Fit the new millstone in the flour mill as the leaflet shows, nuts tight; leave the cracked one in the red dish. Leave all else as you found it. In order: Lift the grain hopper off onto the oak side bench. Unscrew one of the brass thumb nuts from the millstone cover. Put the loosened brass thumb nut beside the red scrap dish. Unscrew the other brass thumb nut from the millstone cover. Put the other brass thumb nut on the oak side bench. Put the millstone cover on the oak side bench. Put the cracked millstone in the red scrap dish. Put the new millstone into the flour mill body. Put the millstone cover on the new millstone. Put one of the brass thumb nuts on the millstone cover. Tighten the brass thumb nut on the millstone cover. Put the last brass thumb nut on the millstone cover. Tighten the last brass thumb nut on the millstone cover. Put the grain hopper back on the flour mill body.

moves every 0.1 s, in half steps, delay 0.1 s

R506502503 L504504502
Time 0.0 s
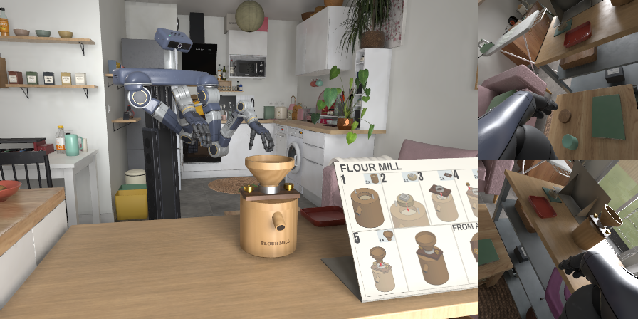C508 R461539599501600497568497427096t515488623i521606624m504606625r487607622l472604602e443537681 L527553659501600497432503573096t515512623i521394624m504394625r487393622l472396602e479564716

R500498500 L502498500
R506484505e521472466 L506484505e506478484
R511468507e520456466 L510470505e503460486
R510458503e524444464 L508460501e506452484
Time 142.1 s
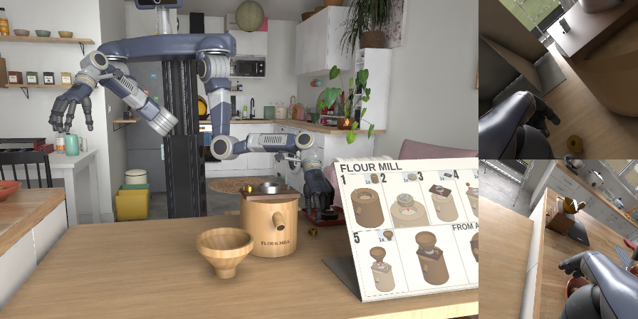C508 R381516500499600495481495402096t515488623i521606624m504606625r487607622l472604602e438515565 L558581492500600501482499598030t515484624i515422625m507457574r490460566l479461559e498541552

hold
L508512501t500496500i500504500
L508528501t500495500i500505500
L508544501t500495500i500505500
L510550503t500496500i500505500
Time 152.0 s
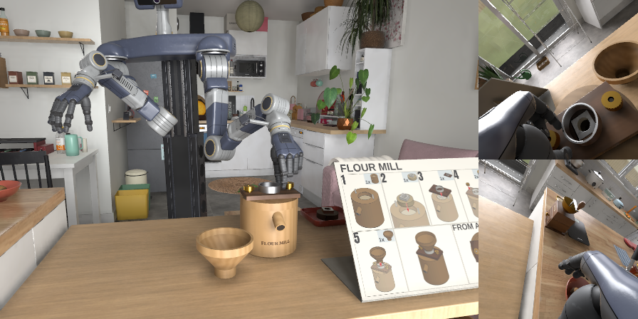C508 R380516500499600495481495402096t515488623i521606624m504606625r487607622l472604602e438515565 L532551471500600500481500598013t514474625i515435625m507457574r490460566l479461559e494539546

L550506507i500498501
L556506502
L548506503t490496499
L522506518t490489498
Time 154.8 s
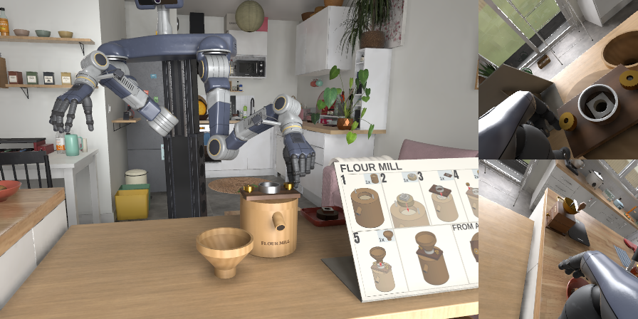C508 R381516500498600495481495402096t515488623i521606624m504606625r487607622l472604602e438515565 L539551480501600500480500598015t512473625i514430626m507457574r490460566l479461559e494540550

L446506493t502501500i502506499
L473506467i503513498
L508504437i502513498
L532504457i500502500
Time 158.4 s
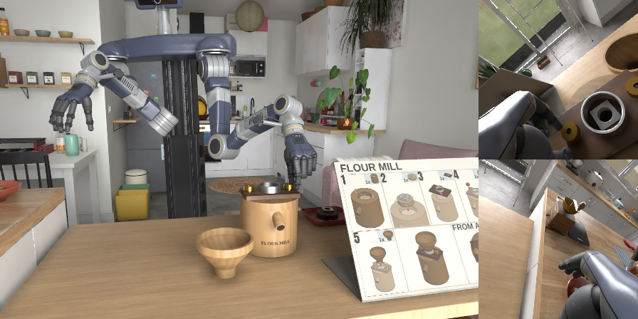C508 R381516500499600495481495402096t515488623i521606624m504606625r487607622l472604602e438515565 L540552476500600500482500598014t514474624i515432625m507457574r490460566l479461559e496539547

hold
L505504515
L499504528
L487504513
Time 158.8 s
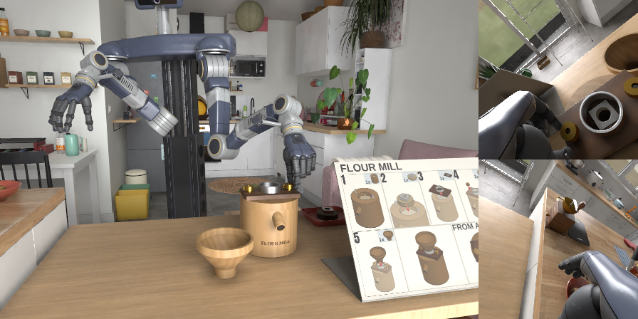C508 R381516500499600495481495402096t515488623i521606624m504606625r487607622l472604602e438515565 L539552479500600500482500598014t515474624i515432625m507457574r490460566l479461559e495540549

L475506491i500502500
L465506490i501505500
L460506494i502509499
L481506472i502513499
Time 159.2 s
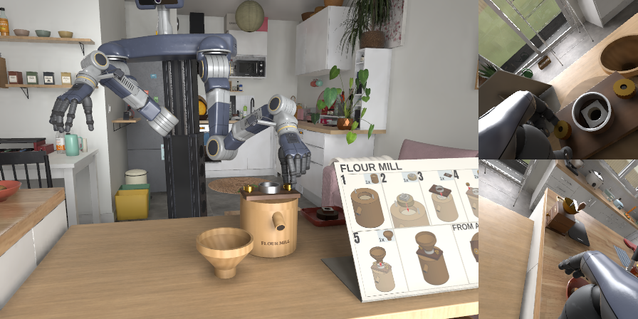C508 R381516500498600495481495402096t515488623i521606624m504606625r487607622l472604602e438515565 L534552478501600500481500598019t515474624i513423626m507457574r490460566l479461559e493541552

L507506448i502513498
L528506465i500503499
L538506498i500498500
L544504504i499496501
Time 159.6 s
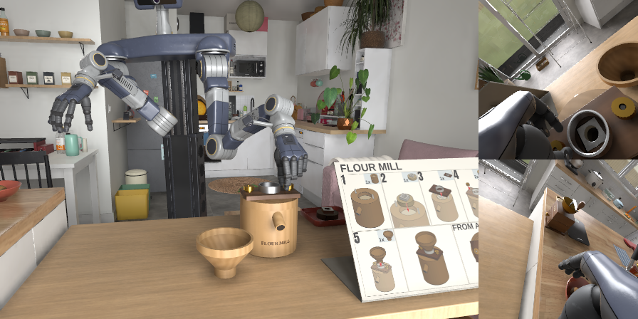C508 R381516500499600495481495402096t515488623i521606624m504606625r487607622l472604602e438515565 L534552472500600501482499598014t519476624i516436624m507457574r490460566l479461559e495539546

L546506505t492498500
L531506527t489494499
L509504547t489490499
L487504531t498496499
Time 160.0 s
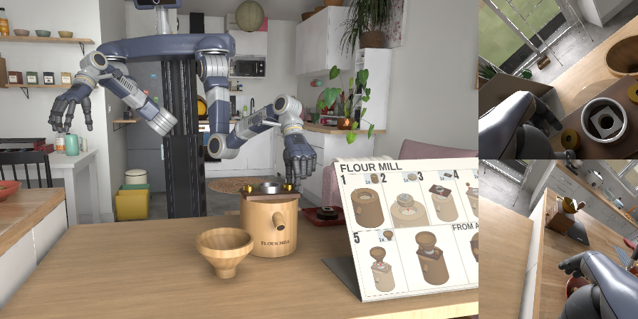C508 R381516500499600495481495402096t515488623i521606624m504606625r487607622l472604602e438515565 L540552477500600501481500598015t514475624i515433626m507457574r490460566l479461559e495540548

L474502499t501500500
L463504492t503502500
L455506489i501505499
L467506467i502511498
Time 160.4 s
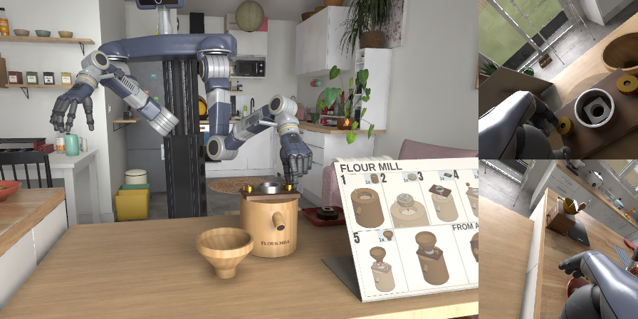C508 R382516500498600495481495402096t515488623i521606624m504606625r487607622l472604602e438515565 L535552479501600500480500598020t514474624i513421626m507457574r490460566l479461559e493541552

L501504448i502513498
L527504467i501504499
L540506498i500499500
L546506505
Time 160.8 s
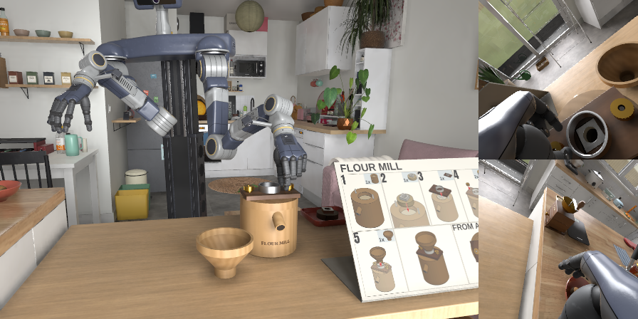C508 R380516500499600495481495402096t515488623i521606624m504606625r487607622l472604602e438515565 L534552472500600501482499598014t519475624i516434625m507457574r490460566l479461559e495539546

L548506505t493499500
L533506529t489498500i500499501
L517506554t485496500
L493504533t489495499
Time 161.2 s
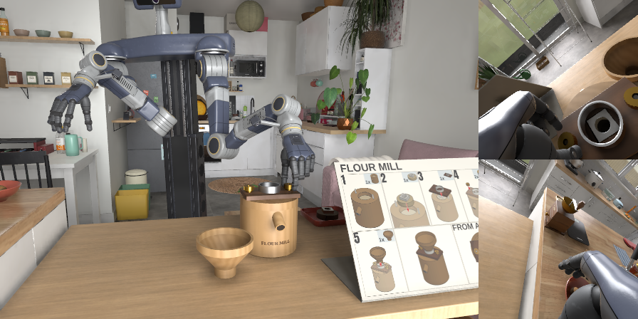C508 R380516500499600495481495402096t515488623i521606624m504606625r487607622l472604602e438515565 L539552477500600501481500598017t518476625i515432625m507457574r490460566l479461559e495540548

L476504500t498499500
L463504490i500504499
L457504492t502501500i501506499
L471506469i502512498
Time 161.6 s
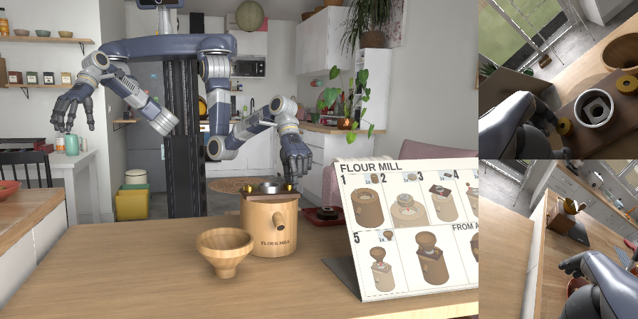C508 R382516500498600495481495402096t515488623i521606624m504606625r487607622l472604602e438515565 L535552478501600500480500598020t514474624i513422626m507457574r490460566l479461559e493541552

L503504448t501500500i502514498
L525504466i501505499
L538506498i500499500
L546506505i499497501
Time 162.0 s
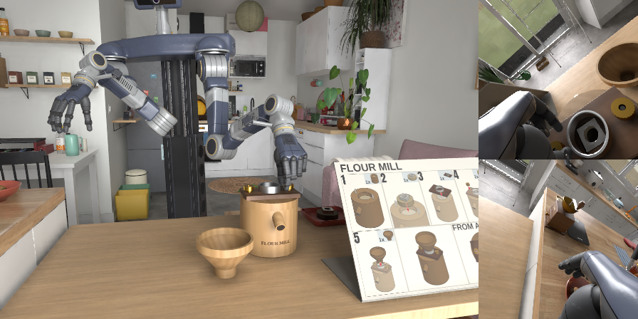C508 R380516500499600495481495402096t515488623i521606624m504606625r487607622l472604602e438515565 L534552472500600501482499598014t519475625i516436624m507457574r490460566l479461559e495539546

L548506501t493499500
L537506514t489498500
L521506526t484496500i500499500
L502506518t483493499
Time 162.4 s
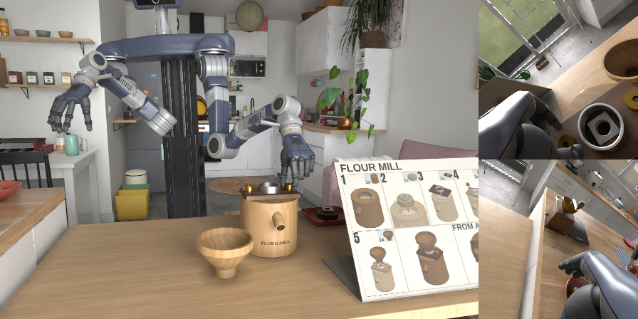C508 R380516500499600495481495402096t515488623i521606624m504606625r487607622l472604602e438515565 L539552474500600501481499598019t522478625i515433625m507457574r490460566l479461559e496539546

L480506502t494497499
L480504496t500499500
Lt503501500
L502504498
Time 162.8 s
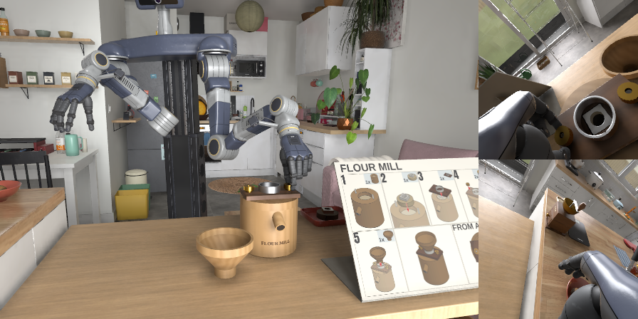C508 R381516500499600495481495402096t515488623i521606624m504606625r487607622l472604602e438515565 L536552476500600500481500598014t514474625i515431625m507457574r490460566l479461559e495540549

Li500501500
hold
hold
Lt500495500
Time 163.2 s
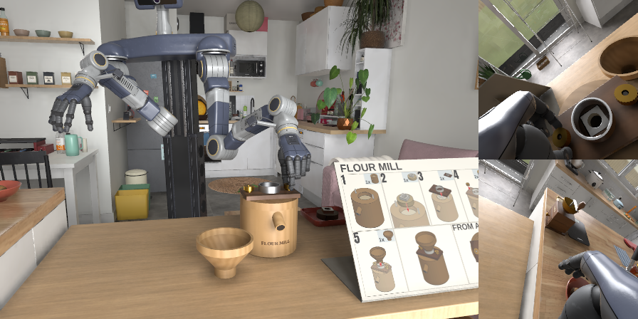C508 R381516500499600495481495402096t515488623i521606624m504606625r487607622l472604602e438515565 L536552476500600500482500598015t515474624i515431626m507457574r490460566l479461559e494540549

hold
Lt500495500
Lt501497499i501505499
Lt501489497i502514497m500500497r500500498l500500499
Lt502481493i503521493r500500497l501500497
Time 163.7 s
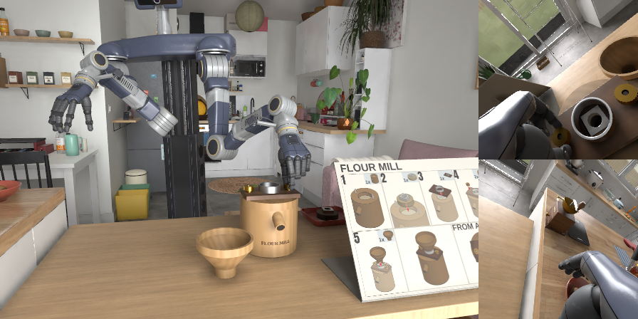C508 R381516500499600495481495402096t515488623i521606624m504606625r487607622l472604602e438515565 L536552476500600500482500598011t515470624i515433625m507457574r490460565l478461559e494540549

L506504499502508500500t502478492i503523492m500500497
L506504499502524500500t502478492m500500497r500500497l501499497
L506504499500534500500t501485496i502516496m500500497r500500497
L506504499500538500500t501484495i503517495m500500497l500499498
